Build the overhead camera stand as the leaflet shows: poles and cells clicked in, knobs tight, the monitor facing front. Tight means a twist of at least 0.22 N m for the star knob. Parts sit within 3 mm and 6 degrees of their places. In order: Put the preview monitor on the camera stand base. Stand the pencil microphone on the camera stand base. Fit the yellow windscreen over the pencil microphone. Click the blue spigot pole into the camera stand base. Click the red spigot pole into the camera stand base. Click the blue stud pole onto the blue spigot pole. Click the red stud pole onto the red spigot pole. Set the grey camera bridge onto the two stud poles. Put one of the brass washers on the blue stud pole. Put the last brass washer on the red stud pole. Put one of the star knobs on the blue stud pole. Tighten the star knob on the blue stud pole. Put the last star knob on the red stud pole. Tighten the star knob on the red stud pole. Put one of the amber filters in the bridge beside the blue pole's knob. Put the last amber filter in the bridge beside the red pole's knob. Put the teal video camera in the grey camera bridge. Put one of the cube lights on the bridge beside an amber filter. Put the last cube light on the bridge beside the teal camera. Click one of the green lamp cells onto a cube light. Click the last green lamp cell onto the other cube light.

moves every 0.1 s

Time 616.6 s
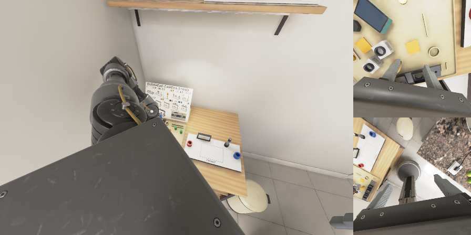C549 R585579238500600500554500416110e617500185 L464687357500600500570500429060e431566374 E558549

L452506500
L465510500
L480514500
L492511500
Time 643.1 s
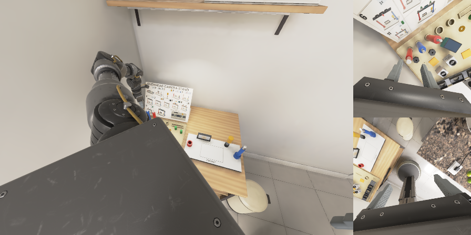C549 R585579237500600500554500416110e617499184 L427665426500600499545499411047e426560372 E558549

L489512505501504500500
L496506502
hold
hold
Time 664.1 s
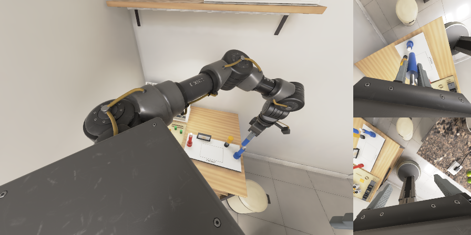C549 R585579238500600500554500416110e617499185 L603642338500600500418500442024e545550346 E558549

L517511499500504499500
L507509501
L502504501
hold
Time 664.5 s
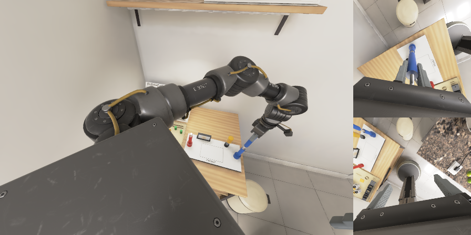C549 R585579237500600500554500416110e617499184 L606645337500600500417500444024e549553340 E558549

hold
hold
L500506499
L500513499501500501500
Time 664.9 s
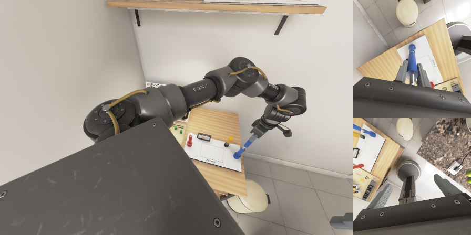C549 R585579238500600500554500416110e617500185 L606647337500600500417500444024e549554340 E558549

L499516499
L500515500
L499515500
L500514499
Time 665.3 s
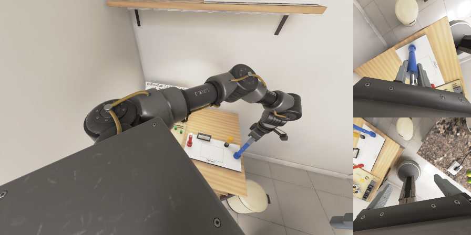C549 R585579238500600500554500416110e617500185 L606653337500600501417500444024e550558338 E558549

L500512500
L500510500
L499510500
L499512499
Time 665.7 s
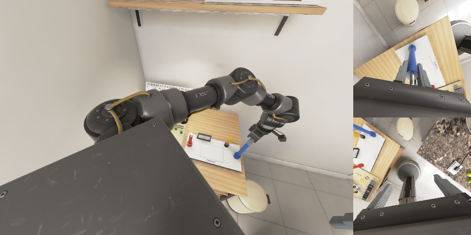C549 R585579238500600500554500416110e618500185 L607655338500600501417500444024e551560338 E558549

R502501501 L500513500
hold
hold
hold
L499509500
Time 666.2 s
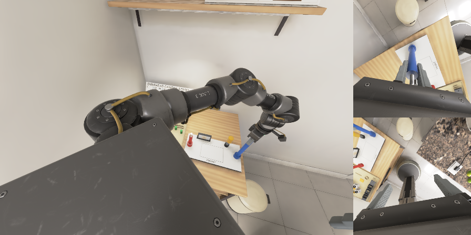C549 R585579238500600500554500416110e618500185 L607655338500600501417500444024e552561337 E558549

L499504500
L500500499
L500497499
hold
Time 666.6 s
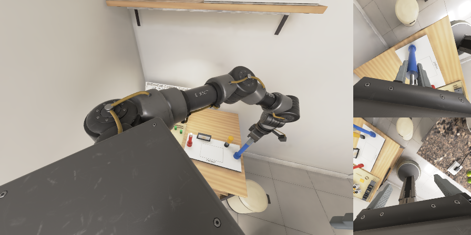C549 R585579237500600500554500416110e617499184 L606655337500600501417500444024e550560337 E558549

hold
hold
hold
hold
L499497499500500500515
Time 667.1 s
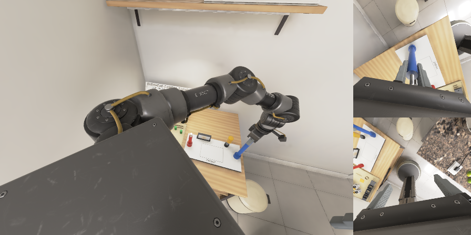C549 R585579237500600500554500416110e617499184 L606655337500600501417500444024e550560337 E558549

hold
hold
hold
L499500500
